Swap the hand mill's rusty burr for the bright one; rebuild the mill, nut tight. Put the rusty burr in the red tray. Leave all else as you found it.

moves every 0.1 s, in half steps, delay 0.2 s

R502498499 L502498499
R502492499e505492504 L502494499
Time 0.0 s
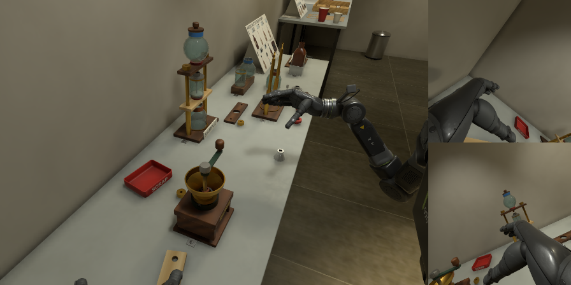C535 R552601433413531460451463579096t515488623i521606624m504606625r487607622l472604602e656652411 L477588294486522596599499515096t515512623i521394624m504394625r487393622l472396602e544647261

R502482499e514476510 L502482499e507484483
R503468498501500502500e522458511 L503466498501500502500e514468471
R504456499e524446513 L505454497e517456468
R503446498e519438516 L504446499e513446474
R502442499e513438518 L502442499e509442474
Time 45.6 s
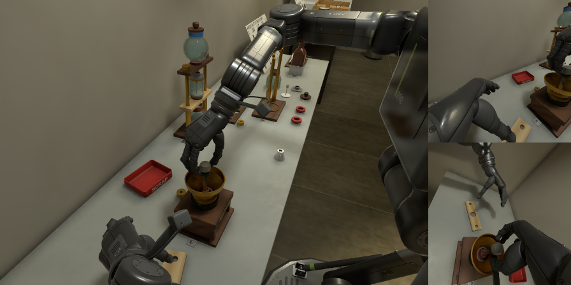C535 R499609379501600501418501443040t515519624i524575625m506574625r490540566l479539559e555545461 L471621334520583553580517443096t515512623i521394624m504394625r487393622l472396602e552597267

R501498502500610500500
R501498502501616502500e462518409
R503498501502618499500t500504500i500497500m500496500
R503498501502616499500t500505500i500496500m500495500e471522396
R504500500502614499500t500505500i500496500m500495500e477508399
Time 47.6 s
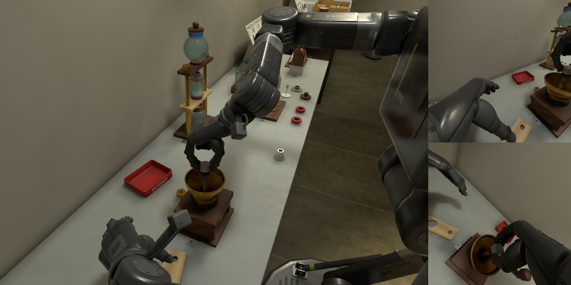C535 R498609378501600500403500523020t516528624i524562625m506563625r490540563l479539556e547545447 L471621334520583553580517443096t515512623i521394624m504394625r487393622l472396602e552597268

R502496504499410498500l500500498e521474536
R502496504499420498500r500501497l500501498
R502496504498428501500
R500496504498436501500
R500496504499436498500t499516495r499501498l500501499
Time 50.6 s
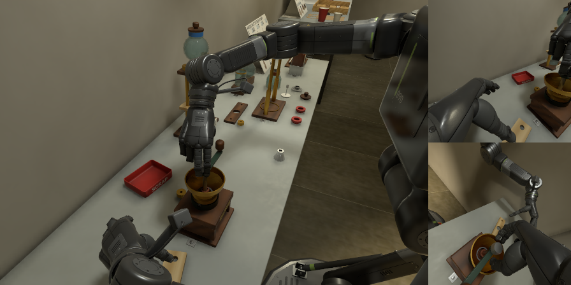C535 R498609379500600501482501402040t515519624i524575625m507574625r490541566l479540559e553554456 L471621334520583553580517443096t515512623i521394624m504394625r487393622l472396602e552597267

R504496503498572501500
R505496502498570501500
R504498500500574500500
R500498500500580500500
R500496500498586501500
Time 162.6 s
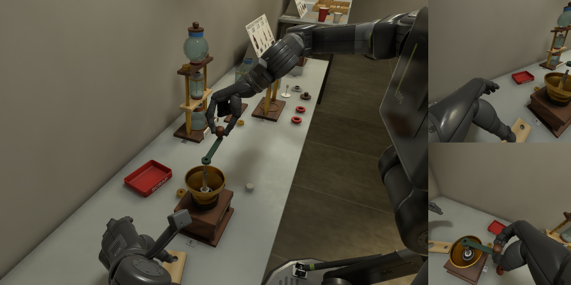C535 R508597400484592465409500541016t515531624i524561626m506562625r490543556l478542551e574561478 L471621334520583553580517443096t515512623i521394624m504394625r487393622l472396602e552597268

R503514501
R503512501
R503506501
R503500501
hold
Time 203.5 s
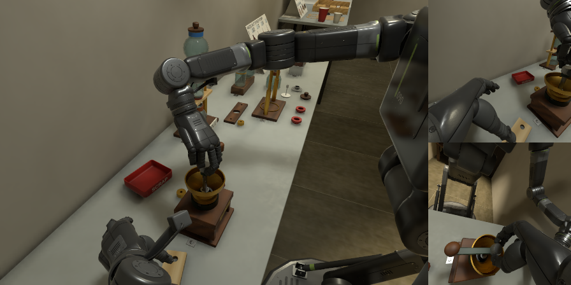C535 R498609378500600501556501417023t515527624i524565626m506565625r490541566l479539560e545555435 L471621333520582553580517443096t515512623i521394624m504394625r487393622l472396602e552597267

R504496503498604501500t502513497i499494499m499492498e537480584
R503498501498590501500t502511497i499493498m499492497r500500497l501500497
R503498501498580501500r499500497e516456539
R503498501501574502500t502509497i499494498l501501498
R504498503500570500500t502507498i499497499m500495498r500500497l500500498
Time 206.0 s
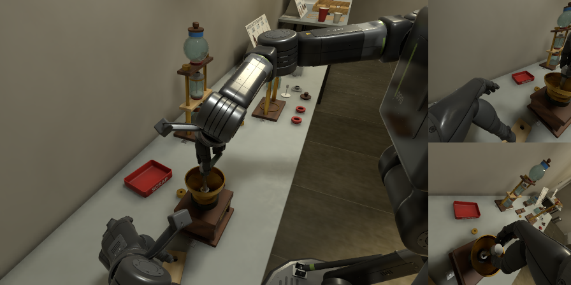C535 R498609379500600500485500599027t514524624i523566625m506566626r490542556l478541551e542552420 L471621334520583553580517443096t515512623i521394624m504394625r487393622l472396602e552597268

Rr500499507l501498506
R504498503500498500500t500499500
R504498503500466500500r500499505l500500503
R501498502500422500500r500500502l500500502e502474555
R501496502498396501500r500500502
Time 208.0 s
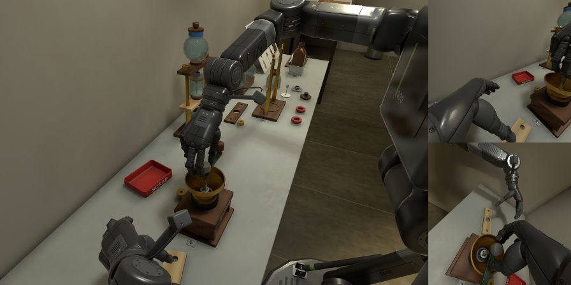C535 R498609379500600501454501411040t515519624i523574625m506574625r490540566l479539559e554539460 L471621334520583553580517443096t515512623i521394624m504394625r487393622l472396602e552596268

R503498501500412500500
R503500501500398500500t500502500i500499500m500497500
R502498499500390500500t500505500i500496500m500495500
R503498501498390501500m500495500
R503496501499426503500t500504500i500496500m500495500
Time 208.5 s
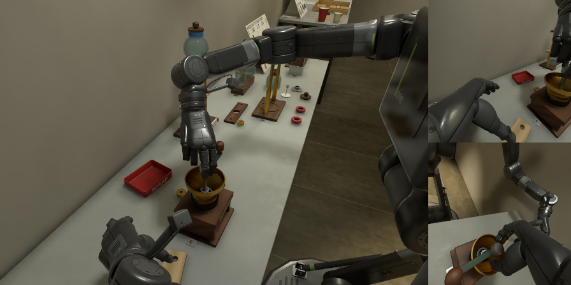C535 R498609379501600500533500405038t515520624i523573625m506573625r490540566l479539559e550556449 L471621334520583553580517443096t515512623i521394624m504394625r487393622l472396602e552597267

R504496503501470502500t500503500i500496500m500495500
Rt500503500i500496500m500495500
Rt500503500i500496500m500495500
Rt500504500i500496500m500495500
R500498500503506501500t500504500i500496500m500499499
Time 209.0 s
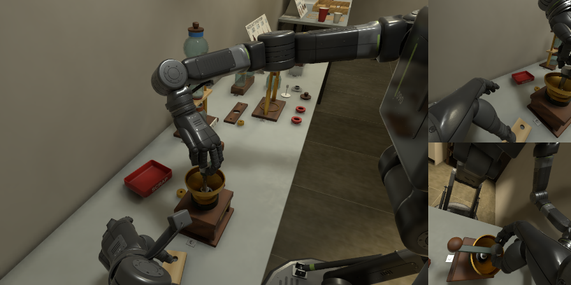C535 R499609379500600499569499428025t515526624i523567625m506565626r490540566l479539559e544555433 L471621334520583553580517443096t515512623i521394624m504394625r487393622l472396602e552597267

R501500502503542501500t500499500i500496500m500500499e510500545
R501500502501584502500t500504499i500499499m500496498
R502498504498608501500t501509498i499497499m500493499r500500497l500500498
R502498504498610501500t501514496i499495498m500491497e542496598
R501498502498600501500t502514496i499493498r500500497l500500497e533472577
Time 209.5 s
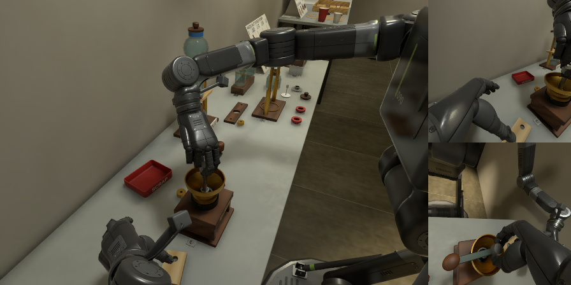C535 R499609379500600501536501407022t515527624i524564625m506564625r490540566l479539559e547556442 L471621333520583553580517443096t515512623i521394624m504394625r487393622l472396602e552597268

R503498501498588501500r500500497
R504498503498582501500r500500497l501501498
R504498503500574500500t501511497i498494498r500500497l501501498e510458524
R503498501500568500500t501510498i499495499m499493498r500500497l500501498e499450507
R503498501500566500500t501511497m499492497l500500498
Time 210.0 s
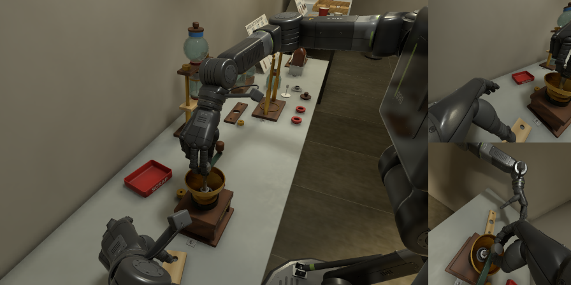C535 R499609379500600500454500411020t515528624i524564625m507564626r490540561l479540555e555550461 L471621333520583553580517443096t515512623i521394624m504394625r487393622l472396602e552597267

R504498503500572500500t502510498i499495499m500493498r500501497l500500498
R504498503500580500500t502509498i499496499m500494498l500501498
R503498501500584500500t502511497i499494498m500493497
R503500501500594500500t501512497m500492497r500501499l500501499e474516455
R503498501500606500500t501513497
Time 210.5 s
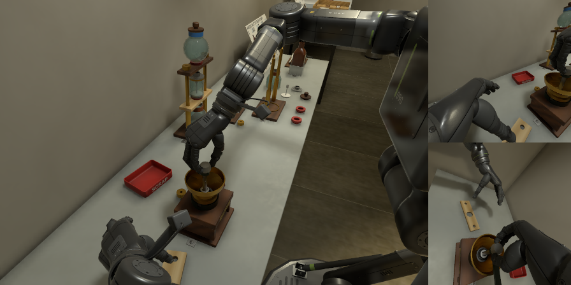C535 R499609379500600500410500457021t515528624i524564625m506564626r490541557l478541552e554544461 L471621334520583553580517443096t515512623i521394624m504394625r487393622l472396602e552597267

R503498501500612500500r500501499
R503498501502616499500i498494498r499501499e464526404
R503498501502616499500
R503500501502614499500e474516398
R503498501502616499500e480504402
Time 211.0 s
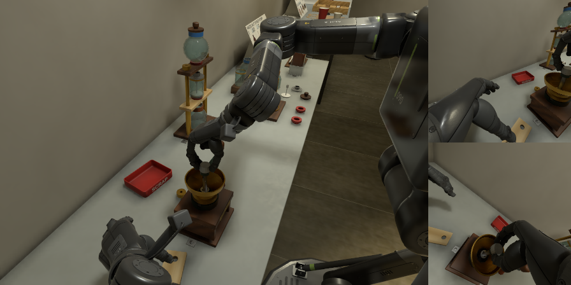C535 R499609379500600499413500550021t515528624i524564625m507563626r490542556l478542551e546550444 L471621334520583553580517443096t515512623i521394624m504394625r487393622l472396602e552597267

R503498501502612499500t502511497i499496499m499494498
R503498501502580499500t501504499i500498500m500498499e494508433
R503498501501540497500t501500500i500501500m501500500
R504498503499514498500t501499500i500501500m501501500
Rt501498500i500502500m500501500
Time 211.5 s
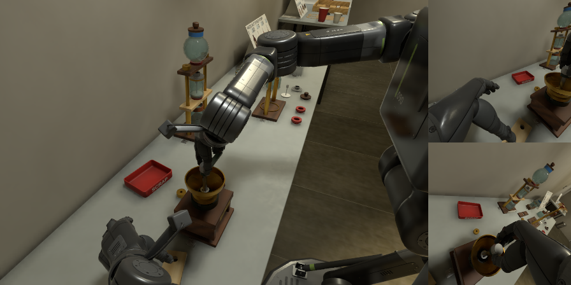C535 R498609379499600500481500598022t514527624i524564625m506564626r490542556l478542551e542553422 L471621333520583553580517443096t515512623i521394624m504394625r487393622l472396602e552597268

Rt501498500i500503500m500502500
Rt501496500i500505500m500506500r500500501l500500501
Rt501493500i500508500m500509499r500500503l501498503
Rt501495500r500499503l500499503
Rr500498506l501498505
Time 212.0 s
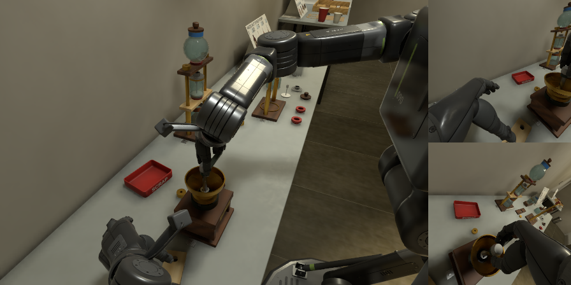C535 R498609379500600500485500599031t514523624i524569625m507569626r490542557l478542552e542553421 L471621334520583553580517443096t515512623i521394624m504394625r487393622l472396602e552597268

R503498501500496500500l500500503
R503498501500460500500r500500504l500500503e500482525
R501498502500416500500r500500502l500500502
R502496504500390500500t500501500r500500502
R504498503500386500500e514466587
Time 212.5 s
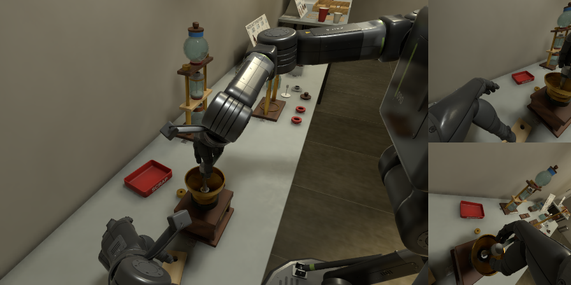C535 R498609378500600500466500594040t515519624i524574625m507574625r490541564l478540557e542552423 L471621333520583553580517443096t515512623i521394624m504394625r487393622l472396602e552597268

R504498503498386501500r500500502l501500501
R503496501498386501500e528468593
R503496501500386500500l501499501
R503496501500386500500e535480576
R503498501497398499500e531476560
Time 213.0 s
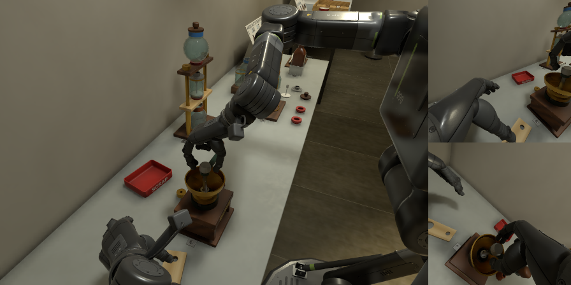C535 R499609379500600500402500518040t515519624i524574625m507574625r490540566l479540559e547544446 L471621334520583553580517443096t515512623i521394624m504394625r487393622l472396602e552597268

R501498502497410499500e522466538
R499496503497420499500
R498496501498428501500
R498498501498436501500
R499496503498440501500
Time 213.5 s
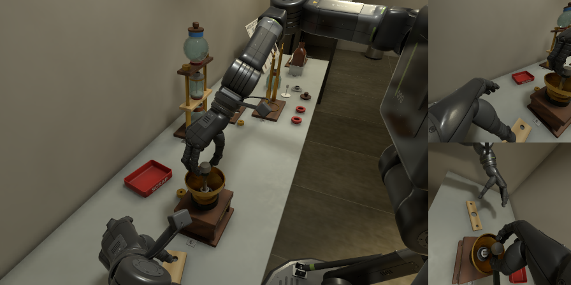C535 R499609379501600501422501437040t515519624i524574625m507574625r490540566l479539560e553536459 L471621334520583553580517443096t515512623i521394624m504394625r487393622l472396602e552596268

R499496503500438500500e502550504
R501498502500434500500e501584497
R503500501500428500500e497596481
R503498501498420501500e489580461
R503498501498406501500
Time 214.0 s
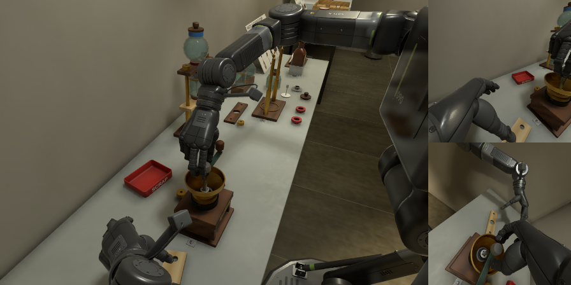C535 R498609379501600501468501405040t515519624i524574625m507574625r490540566l479539560e554545460 L471621334520583553580517443096t515512623i521394624m504394625r487393622l472396602e552597268

R503498501500396500500t500503500i500498500m499497500
R503498501501388502500t500505500i500496500m499495500
R504498500501396502500t500505500
R503496501500436500500t500504500i500496500m500496500
Rt500504500i500496500m500496500
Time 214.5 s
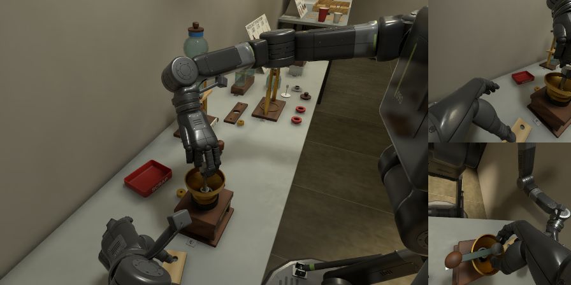C535 R499609379500600499554499416033t515523624i524571625m506571625r490540566l479539560e547556442 L471621333520583553580517443096t515512623i521394624m504394625r487393622l472396602e552597267

R503498505503496501500t500504500i500496500m500496500
Rt500505500i500496500m500496500
Rt500499500i500496500m500496500
R502498499501510502500i500496500m500501500
R501498502501550502500t500503499i500501500m500499500e513502556
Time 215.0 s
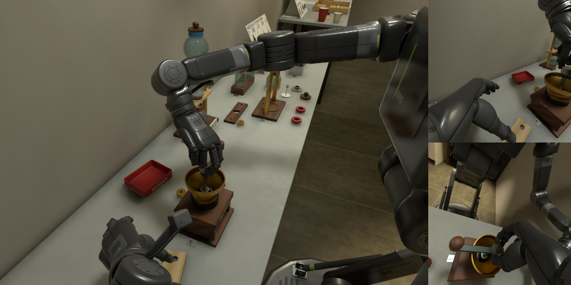C535 R499609379501600500569499428023t515527625i524565625m506566625r490540566l479539560e544555433 L471621334520583553580517443096t515512623i521394624m504394625r487393622l472396602e552597267

R502498504500590500500t501511498i500499500m500497499r500500498l500500499
R503498505500610500500t501515497i499496499m500494498r500500497l500500497
R504498503498610501500t502515496i499493498m500493497l501500497e541490596
R503498501498598501500r500500497
R502498499498588501500i499492497m500492497r500500497l501501497e522458552
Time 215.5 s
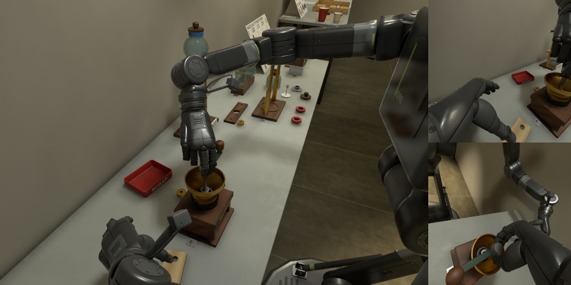C535 R498609379500600501513501401020t514530624i524565626m506565625r490540564l479539558e550557449 L471621334520583553580517443096t515512623i521394624m504394625r487393622l472396602e552597267

R502498499500580500500
R503496501498572501500i498493498r500500497l500500498
R503496501498568501500r500501497l500500498e499454507
R503498501500568500500
R503498501500574500500t503514496r500501497l500501498
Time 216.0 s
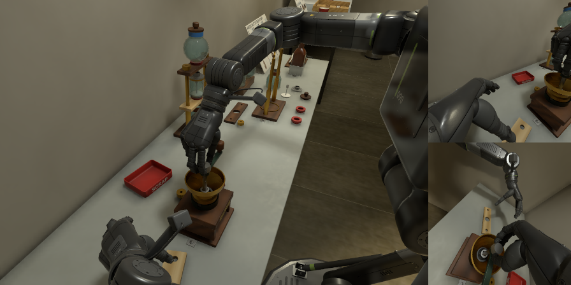C535 R499609379500600500442500418020t514529624i524564625m506564625r490540560l479539554e555547462 L471621333520583553580517443096t515512623i521394624m504394625r487393622l472396602e552597268

R503498501500580500500
R503498501498588501500
R500498500500598500500r500501499l500501499
R500498500500610500500
R500498500501614502500e463518416
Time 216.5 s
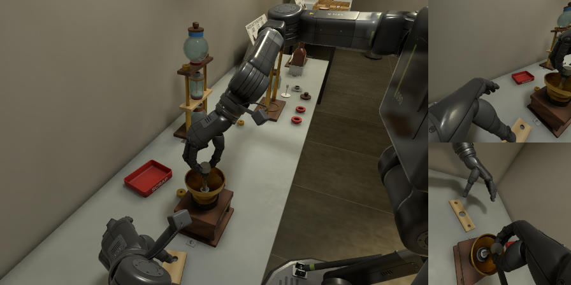C535 R499609379501600500403501475020t515529624i523565625m506564625r490541557l478540552e553545459 L471621334520583553580517443096t515512623i521394624m504394625r487393622l472396602e552597267

R501498502501616502500r499501499
R501498502502616499500
R501498502502614499500e476512402
R501498502502614499500e481500404
R501496502502606499500t503511498i500496499m500496499
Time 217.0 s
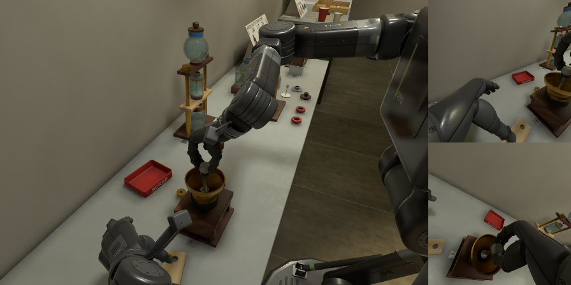C535 R499610379500600499429501570020t514529624i523564625m506564625r490543556l478541551e545552438 L471621333520583553580517443096t515512623i521394624m504394625r487393622l472396602e552597268

R504496503501570497500t501503500i500499500m500499500e495508444
R504498503499534498500t501500500i500501500m500501500
R502498504500512500500t501499500i499501500
Rt501498500i500502500m500502500
R503498501t501498500i500503500m500502500
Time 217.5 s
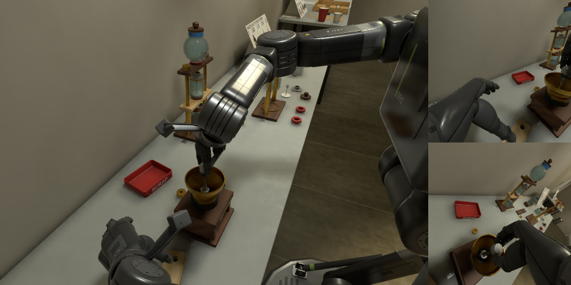C535 R498609379500600500485500599023t513527625i524565625m506565625r489543556l478541551e542553421 L471621334520583553580517443096t515512623i521394624m504394625r487393622l472396602e552597268

Rt501495500i500507500m500507500r500499502l500500502
Rt501493500i500507500m500508500r500499504l500499503
Rt501495500
Ri500503500r500499506l501498505
R503498501500490500500l501500503
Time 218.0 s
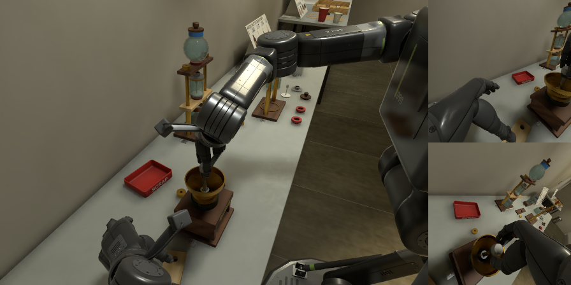C535 R498609379500600500485500599037t514520625i523572625m506573625r490542559l478541553e542553420 L471621334520583553580517443096t515512623i521394624m504394625r487393622l472396602e552597267

R503498501500450500500r500499505l500501503e501478536
R502498504500408500500r500500502l500500502
R504496503500390500500r500500502
R504498503499386498500e516468587
R503498501499386498500l501500501
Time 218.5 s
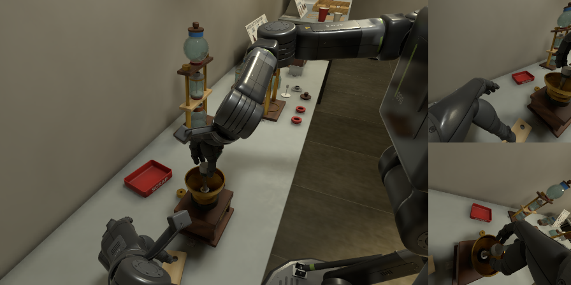C535 R498609379500600500444500583040t515519625i523574625m506574625r490540565l478540558e542550428 L471621333520583553580517443096t515512623i521394624m504394625r487393622l472396602e552597267

R503498501498386501500l501500501e530470593
R503498501498386501500
R503496501498388501500t500504500i500497500m500496500
R501496502498392501500t500506500i500496500m500495500e530472559
R501498502499400498500i500496500m500495500e516440526
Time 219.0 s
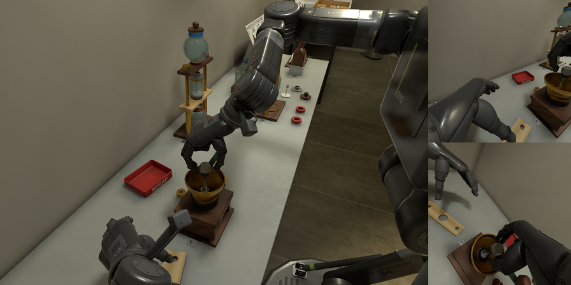C535 R499610379501600501400501494040t515519625i523574625m506574625r490540566l479540559e549542451 L471621334520583553580517443096t515512623i521394624m504394625r487393622l472396602e552597268

R499496503498434501500t500505500i500496500m500495500e507438505
R496492502496472502500t500505500i500496500m500495500 Le500498500
Rt500505500i500496500m500495500
Rt500500499i500496500m500495500
Rt500499500i500496500m500499500
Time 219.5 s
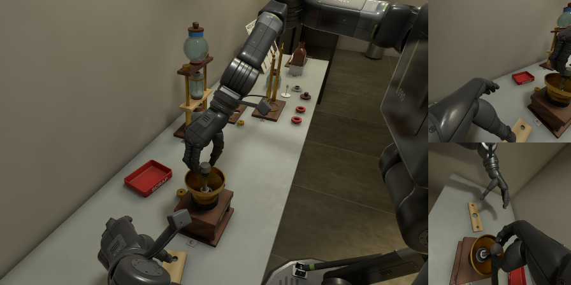C535 R499609379500600500421500438025t515527625i523568625m506566625r490540566l479540559e553532458 L471621333520583553580517443096t515512623i521394624m504394625r487393622l472396602e552595268

R503498501500504500500t500503499i500499500m500498499
R504500500502532499500t501509498i500498499m500496498r500500498l500500499e497530499
R503500501500568500500t501512497i499496498m500494497r500500497l500500497e493554490
R501498502500594500500
R501498502500606500500t502512497i499495498m499493497r500500497l501501497e469530440
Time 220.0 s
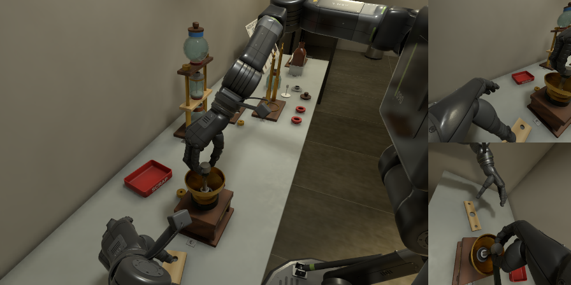C535 R499610379501600501413501451022t514528624i524566625m506565626r490540565l479540559e553535459 L471621333520583553580517443096t515512623i521394624m504394625r487393622l472396602e552597267

R502498499501614502500t502513497i499494499r500500497
R501496502501614502500t502514497m499493498l501501498e464522413
R501496502501616502500m500493498r500500497l500500498
R501498502502616499500t503515496l500500498e474524403
R501498502502616499500t505515496r500501497l500500498
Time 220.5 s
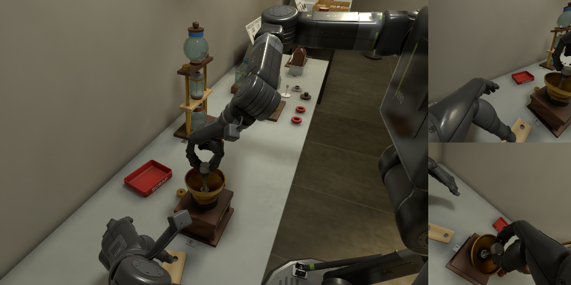C535 R499609379500600499406501535021t514529624i523565625m506564625r490540561l479541555e546544444 L471621333520583553580517443096t515512623i521394624m504394625r487393622l472396602e552597268

R501498502502616499500
R501498502502594499500t509515496r500501498l500501498
R504498503502550499500
hold
Rt510514496r500501499
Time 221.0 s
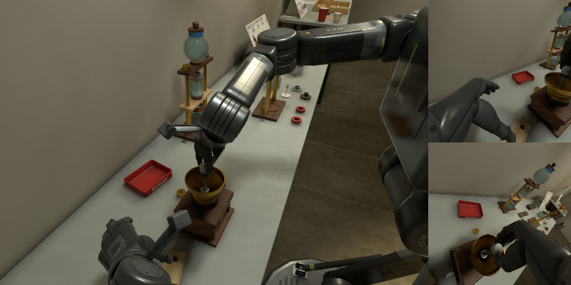C535 R499610379501600500482500598020t510529624i524564625m506564625r490541557l478541552e542552422 L471621333520583553580517443096t515512623i521394624m504394625r487393622l472396602e552597267

hold
Rt505508498i499497499m500497499
Rt500501500i500499500m500499500r500499500
Rt500499500i500501500m500501500
Rt500499500i500502500m500502500
Rt501498500i500502500m500503500
Rt501498500i500503500m500503500
